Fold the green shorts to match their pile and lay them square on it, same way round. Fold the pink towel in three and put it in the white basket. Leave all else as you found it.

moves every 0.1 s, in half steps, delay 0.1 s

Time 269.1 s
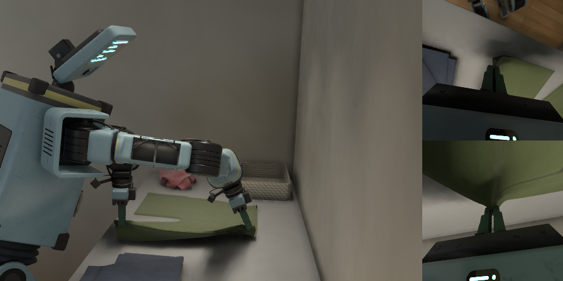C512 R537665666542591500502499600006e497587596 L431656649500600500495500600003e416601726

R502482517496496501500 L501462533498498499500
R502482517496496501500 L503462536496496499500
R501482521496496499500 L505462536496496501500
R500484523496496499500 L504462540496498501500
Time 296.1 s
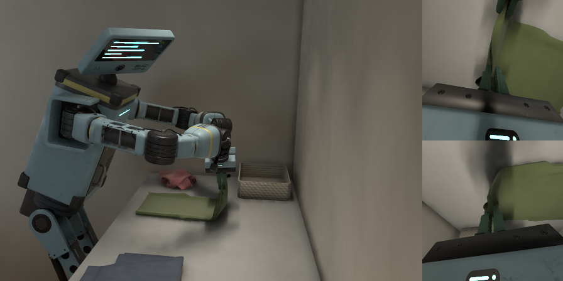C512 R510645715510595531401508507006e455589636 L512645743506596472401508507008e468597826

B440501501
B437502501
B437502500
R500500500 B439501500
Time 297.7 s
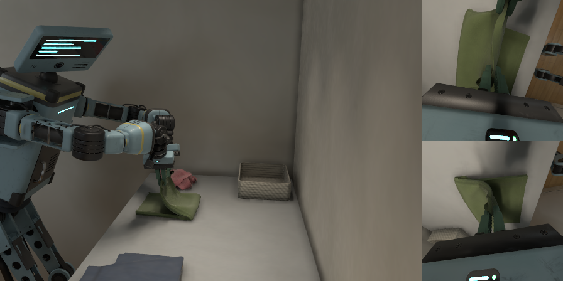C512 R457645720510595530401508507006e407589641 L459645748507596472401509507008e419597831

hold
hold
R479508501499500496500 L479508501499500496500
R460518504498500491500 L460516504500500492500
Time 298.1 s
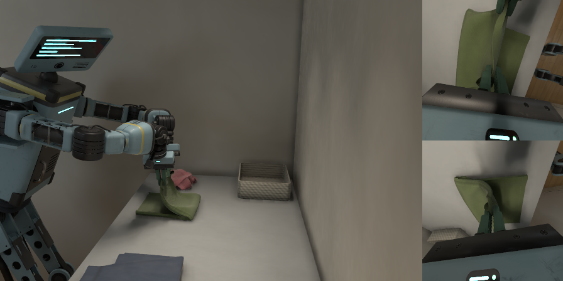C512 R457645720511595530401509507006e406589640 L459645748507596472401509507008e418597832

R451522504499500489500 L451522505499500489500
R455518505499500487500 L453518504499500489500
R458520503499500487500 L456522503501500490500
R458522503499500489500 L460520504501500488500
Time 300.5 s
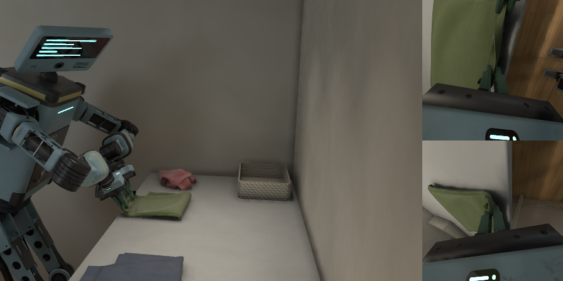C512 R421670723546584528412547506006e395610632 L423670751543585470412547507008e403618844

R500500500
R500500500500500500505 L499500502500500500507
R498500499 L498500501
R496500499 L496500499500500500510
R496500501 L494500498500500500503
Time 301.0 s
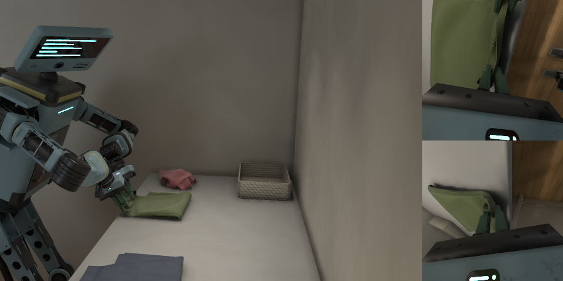C512 R421670723546584528412547506011e394610632 L423670751543585470412547507017e403618844

R494500500500500500508 L494498500500500500497
R491498502 L491498502500500500505
R491498502500500500506 L489498501500500500511
R489498501 L489500501
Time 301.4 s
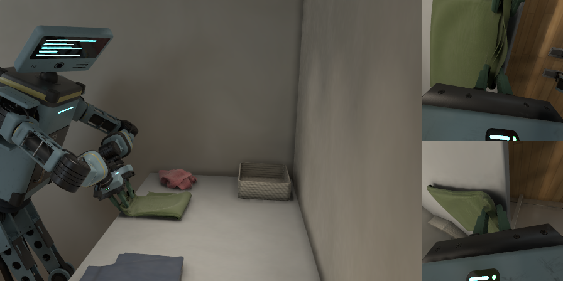C512 R420670723546584528412547506025e394610632 L422670751543585469412547507025e403618845

R487500501500500500507 L489500501500500500506e502496501
R487500501 L487498501
R487496501501500504500 L485494500499500504500
R482492499501500511500e506486500 L483492502501500511500
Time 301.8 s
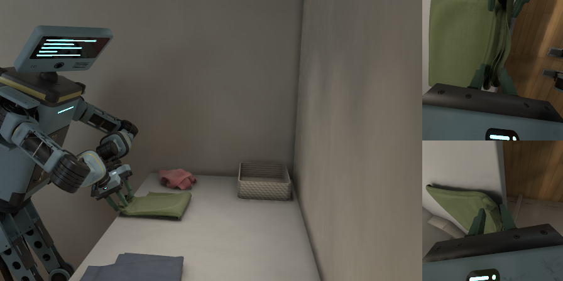C512 R417670723546584528412546506032e394611632 L419670751543585469412547507032e403618845

R478484498500500515500 L480486505502500515500
R473478499500500516500 L476480506502500517500
R476474498502500517504 L475474508502500517504
R480470497502500517500 L481470509502500517500
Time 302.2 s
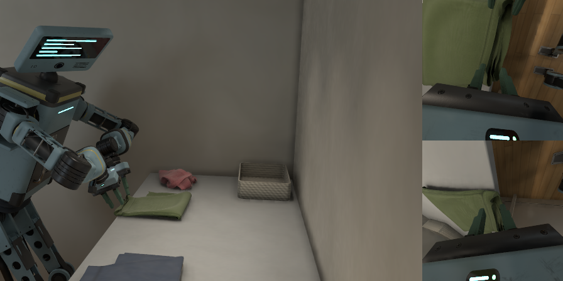C512 R412666723537589528407537507032e395607631 L414666752533589470407537507032e404615845

R489470495499500518504 L489468510502500517504
R497468495499500518500 L497468510502500517500
R503466495497500518503 L506466510504500518503
R508462494496502515500 L510462511504500518500
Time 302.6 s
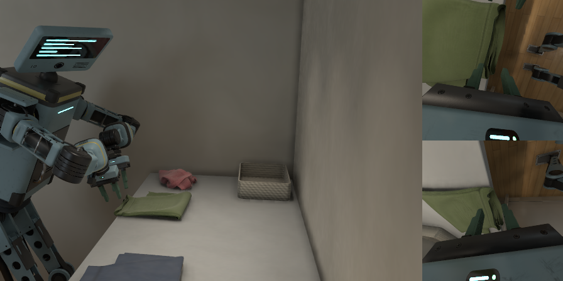C512 R410659722525593528403524507043e397601629 L413659755522593471403525507043e406610847

R512458493496502515504 L513458512504500516504
R514456493497500518500 L517456515504498516500
R520452493497500518503 L523452516504498516503
R525448492497500518500 L527448516504500518500
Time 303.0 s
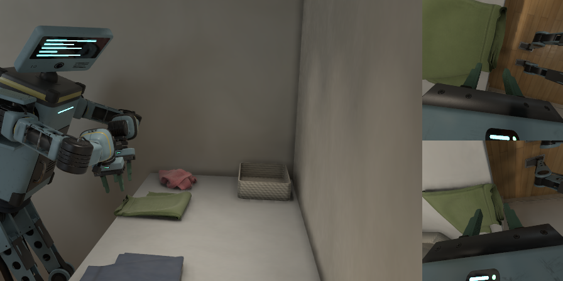C512 R413650720514596525401512507050e399593630 L416650757510596474401513507050e408603848

R522458494497500512500 L524460513503500513500e510466503
R511480497498500506500e505480503 L513480506
hold
hold
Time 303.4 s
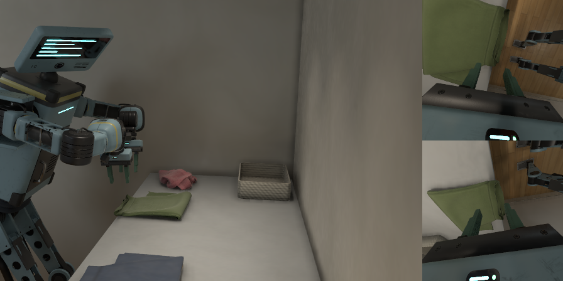C512 R417643719506597524400505507050e400589630 L420643759503597476400505507050e409598849

hold
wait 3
L501502498
hold
hold
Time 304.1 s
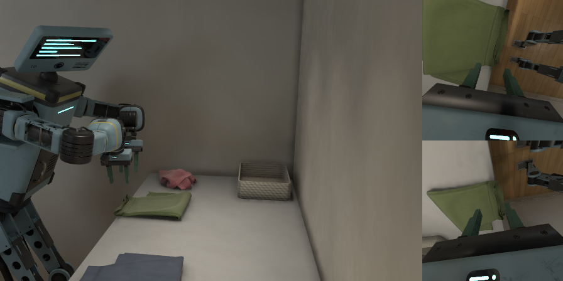C512 R417643719506597524400505507050e400589630 L420644759504597476400506507050e410598848

hold
R537500500499502504500 L537500508501500504500
R573502499498502506503 L573500513500502506503
R587504501500500506500 L587502515500502506500
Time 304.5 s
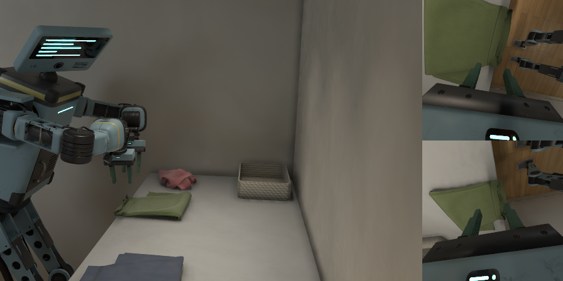C512 R424643719505597523400503508050e402589632 L427644761501597476400503508050e410598848

R583504500500500506504 L583504514502500507504
R577504500500502506500 L579504513502500507500
R572506501500502506505 L576504510503502505500
R568508502498502508500e519496536 L570508509503502505500
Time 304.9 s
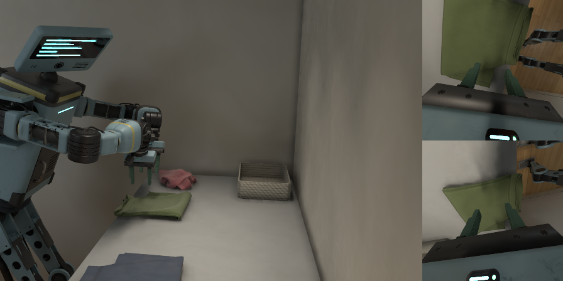C512 R441645719500597523400497508055e405590638 L444645763496597478400498509054e413597844

R565508503498500506500e521496539 L566508507500500506500
R562510502499500504500e519500538 L562510506501500504500
R555516502501502504500e515506537 L559514505501500504500
R553516502501502504500 L557514503501502502500
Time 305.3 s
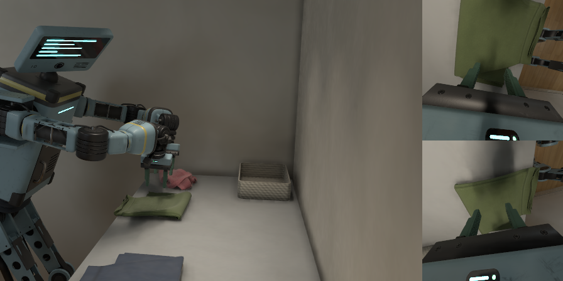C512 R454647720495597523401493509055e409590647 L458647765491597478401493509054e416597837

R551522503499502504500 L555520504501502502500
R549526503499502504500 L553526504503500503500
R548528505499500504500 L551528503501500502500
R545532504499500504500 L548530500501500504500
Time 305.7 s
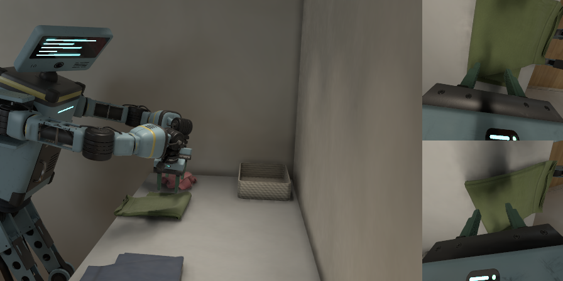C512 R466653721491597522401489509055e412592657 L470653766488597480401489510054e419597829

R540534505499502504500 L546534500501500504500
R538536504499502504500 L542536499501502502500
R532536504 L535534499501502502500
R518524503499500502500 L521522499
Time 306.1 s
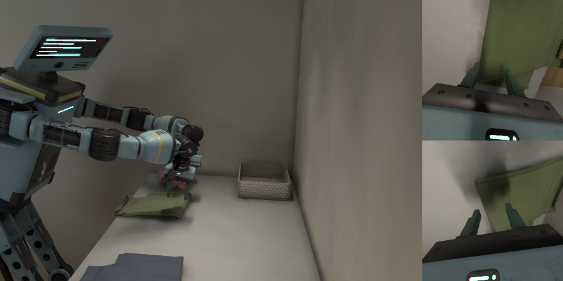C512 R473660721489597522402486510055e414595669 L478660765484597480402486511054e422599817

hold
R502498501
L499500502
hold
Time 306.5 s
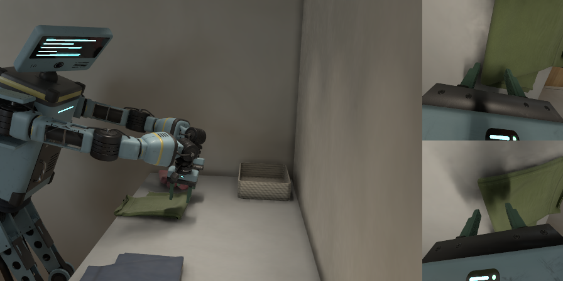C512 R474661721488597522402486510055e414596672 L478661765484597481402486511054e422599815

R500504500 L500504500
R500516500 L500516500
R498530499 L500530500
R498536499 L500534500
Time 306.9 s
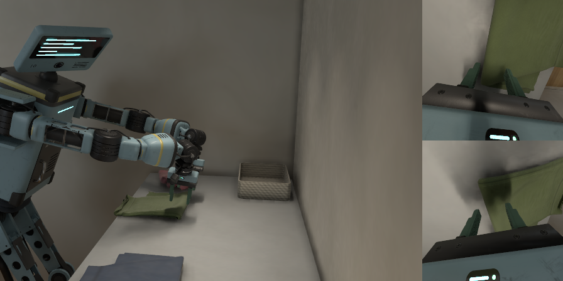C512 R474664721488597522402486510055e414597672 L478664766484597481402486511054e421600815

R500534500 L501532498
R500528500 L500528500
R500524500 L500524500
R500520500 L500520500
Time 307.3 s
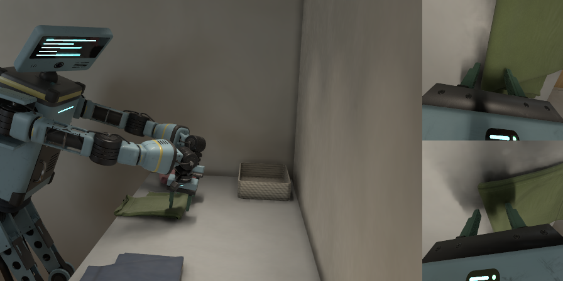C512 R474670721488597522402486510055e413601675 L478670765484597481402486511054e421603813

R499518502 L500518500
R500516500 L500516500
R500512500 L500514500
R500510500 L500510500
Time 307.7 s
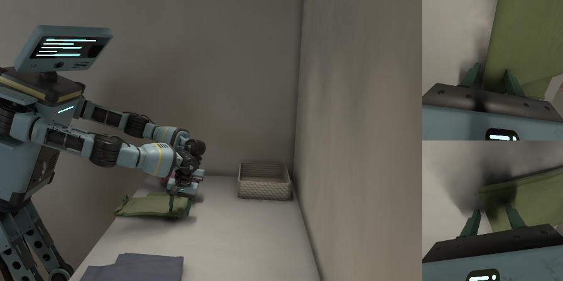C512 R473674722488597522402486510055e413602677 L478674765484597481402486511054e421604811

R500508500 L500508500
hold
hold
hold
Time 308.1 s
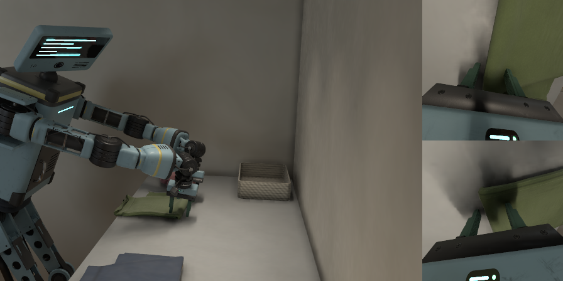C512 R473675722488597522402486510055e412603677 L478675765484597481402486511054e421605811

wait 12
R500504500500500500497 L500504500
R498506499500500500493 L498506499500500500494
R496506501 L496506501
R496504499500500500495 L496504501500500500495
R496504499 L496504501
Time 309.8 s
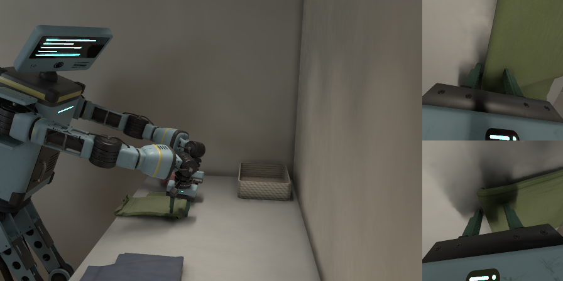C512 R473675722488597522402486510043e412603676 L478675766484597481402486511043e420605811

R496504499500502500494 L496504501500500500494
R496504499 L496504501
R496504499501500498492 L496504501500500500492
R496504501 L494504500
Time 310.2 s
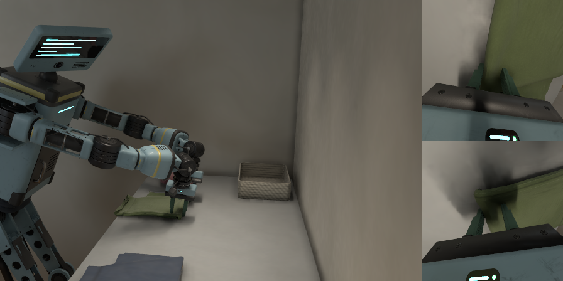C512 R472675722488597522402486511031e412603674 L477675766484597481402486511031e420605813

R494506498500500500495 L494506500500500500495
R494506498e502496492 L494506500
R496506499500500500494e502496492 L494506500502500501494
R496506499e502500492 L494506500
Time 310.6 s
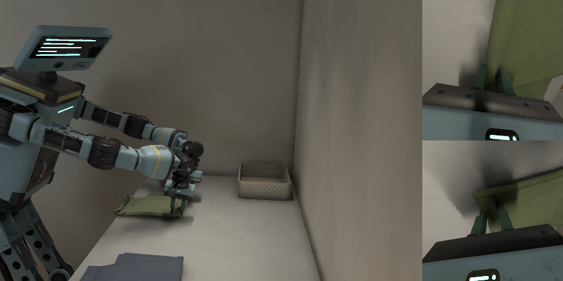C512 R471675722489597522402486510021e412602672 L476675766484597480402486511021e420605814

R494508498498500499493e500504492 L496506501500500500494
R494506498 L496506501
R494508498499500502494 L494506500500500500494
R494508498 L494506500
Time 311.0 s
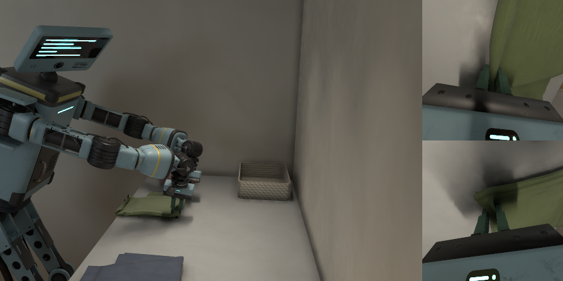C512 R470675722489597522401486511014e412602671 L475675766485597481401486510012e420606816

R492508500500500500493 L493506502500500500494
R492508500498500499493 L493506502500500500494
R492512498 L493506502
L496506501
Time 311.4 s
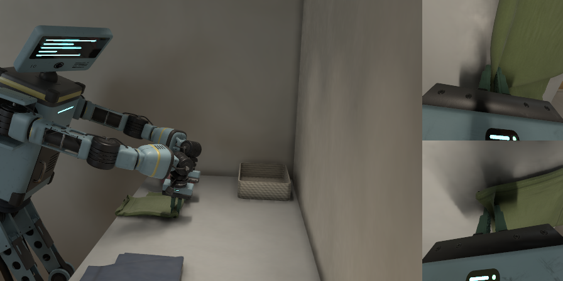C512 R469674722489597522401486511011e412602670 L474675766485597481401487510010e419606818

hold
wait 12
R494496498 L498492501
R492480498500500500500 L496476501
R492470498501500498500 L494464500501500498500
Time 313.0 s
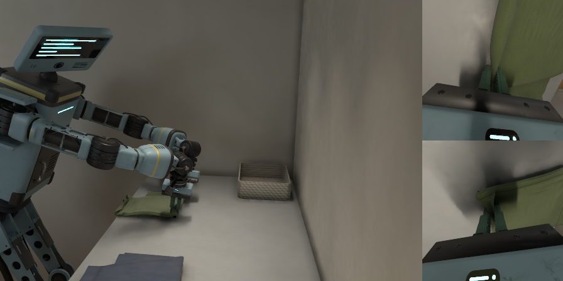C512 R468673722489597522401486510009e412602667 L473674766485597481401487510009e419605819

R492464500499500498495 L489460501
R489458501499500498500 L487460501
R485458500 L487460501499500498500
R485458500501500498500 L485458500
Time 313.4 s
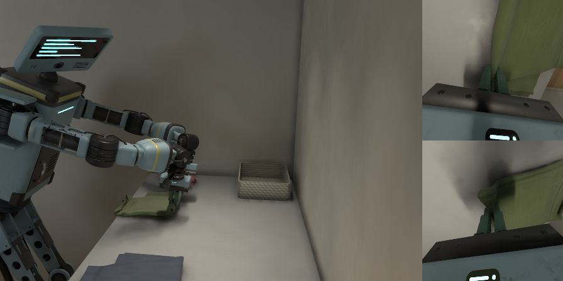C512 R466665722491597522401488510008e412598662 L471665766486597481401488510009e419602825

R485458500 L483458502501500498500
R483456502499500498500e500474475 L481456501501500498500
R479456501499500498500e499472473 L479456503499500498500
R475454501501500498500e497474472 L474454503499500498495
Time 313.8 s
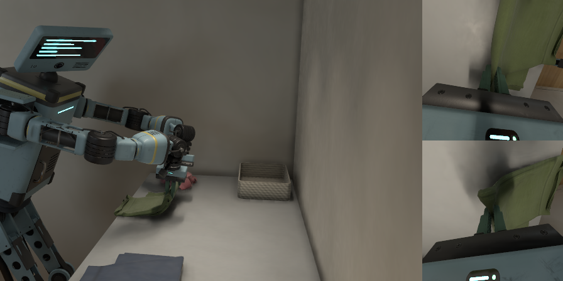C512 R463656723493597521401490511008e412593656 L468656766488597481401490510009e418599831

R470450502501498498500 L470450502
R467450501499498496500 L466450503501500498500
R466450503 L462450504501500496500
R462450504501500498500 L458450503
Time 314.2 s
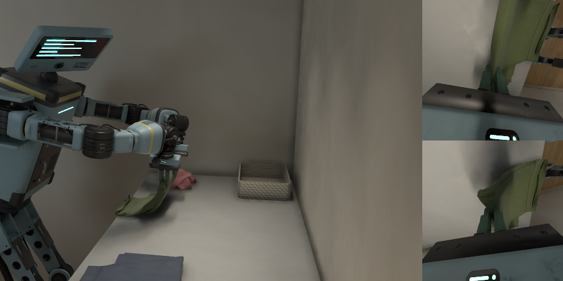C512 R457645723495598521401493510008e411588650 L461645767491598480401493510009e417595837

R460448504501500498500 L457448505499500498500
R458448503499500498500 L457450505499498498500
R458448503499498498500 L455450505
R460450504e494468484 L455450505501500498500
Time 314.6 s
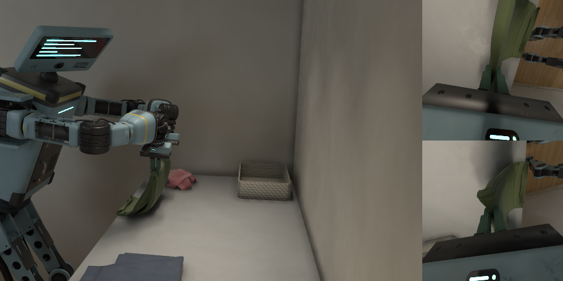C512 R448634724497598521401495510008e410583646 L452634768494598480401495509009e414591843

R460450502501500498500 L456450503501500498500
R458448503501500498500 L458450503501500498500
R456448503499498498500 L455448505501500498500e493472519
R455446505499498498500 L453446506501498498500e493470517
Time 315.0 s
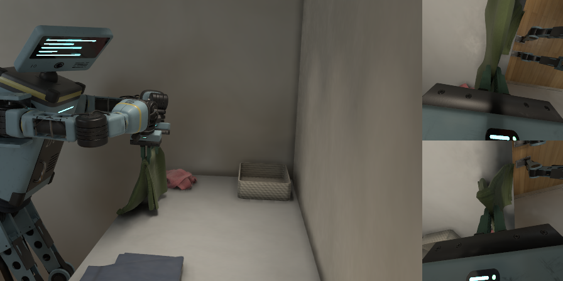C512 R439623725499598521400497509008e408576643 L443623768495598480400497509009e413585847

R453446504 L451446505e491472516
R451448504501498498500 L451448504499500498500
R453452504 L453452504499500498500
R454462502501500498500 L453462504501498498500
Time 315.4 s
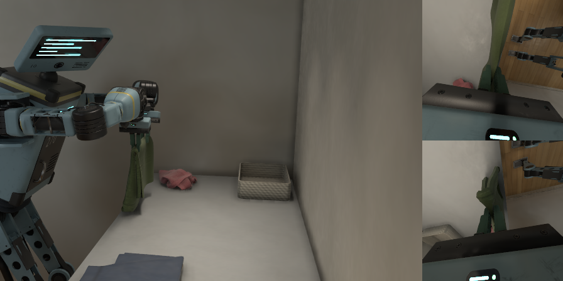C512 R429612725500598521400499508008e407570641 L432611769498598479400499508009e411580851

R456466503501500498500 L455468505
R458474503 L457474505
R460480502 L460480504
R462484502 L460484504
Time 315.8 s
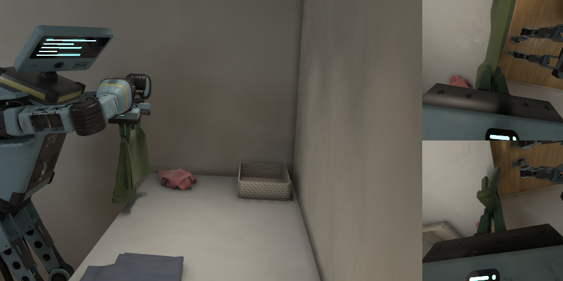C512 R420605726501598521400500508008e406567640 L423605770499598479400500507009e410577852

R462484502 L462486504
R464486503e496480499 L462486504
R465490501 L462488502
R465492501 L464492503
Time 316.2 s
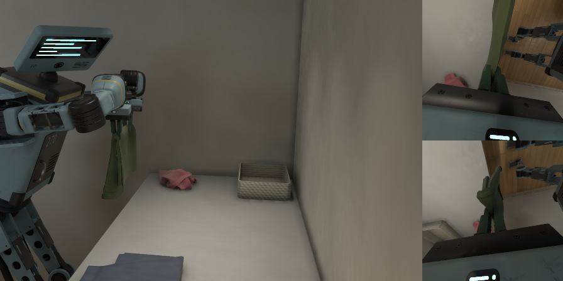C512 R412602727501598521400499508008e406564640 L415602771499598479400500507009e409575853

R468494502 L468496502
R481498501 L481498503
L493498502
hold
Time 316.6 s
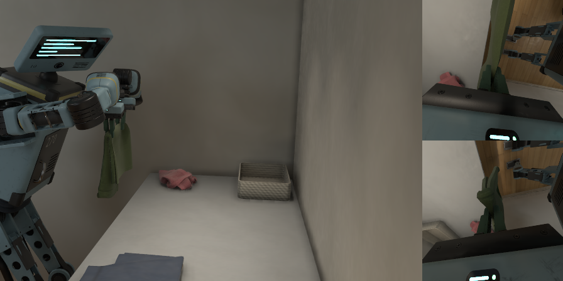C512 R407601727501598521400499508008e405563640 L409601771498598479400500507009e408574854

hold
hold
hold
hold
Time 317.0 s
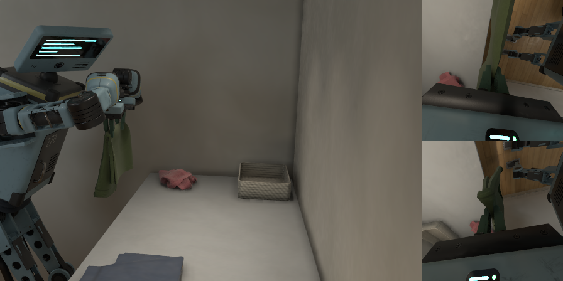C512 R407601727501598521400499508008e405563640 L409601771498598479400500507009e408574854

hold
hold
hold
hold
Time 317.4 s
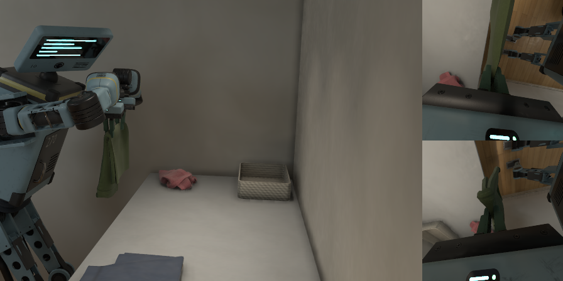C512 R407601727501598521400499508008e405563640 L409601771498598479400500507009e408574854

hold
hold
hold
hold
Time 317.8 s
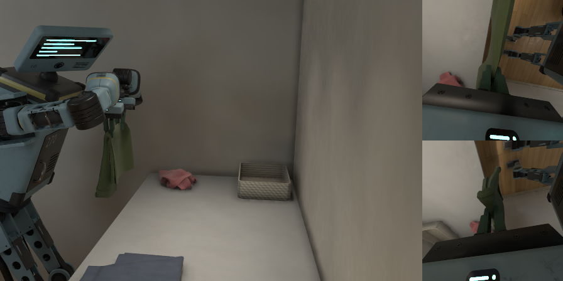C512 R407601727501598521400499507008e405563640 L409601771498598479400500507009e408574854

hold
hold
hold
hold
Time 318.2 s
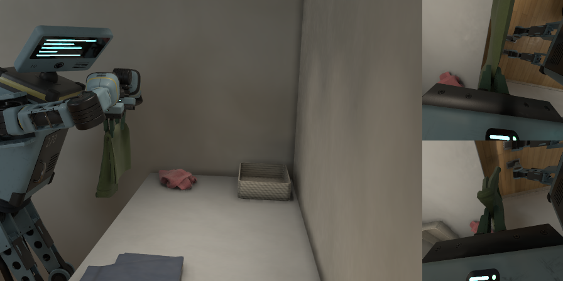C512 R407601727501598521400499507008e405563640 L409601771498598479400500507009e408574854

hold
hold
hold
hold
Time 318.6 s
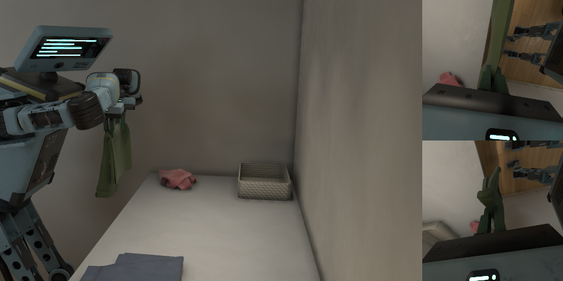C512 R407601727501598521400499507008e405563640 L409601771498598479400500507009e408574854

hold
hold
hold
hold
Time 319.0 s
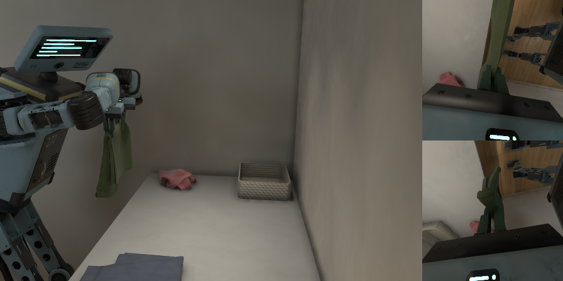C512 R407601727501598521400499507008e405563640 L409601771498598479400500507009e408574854

hold
hold
hold
hold
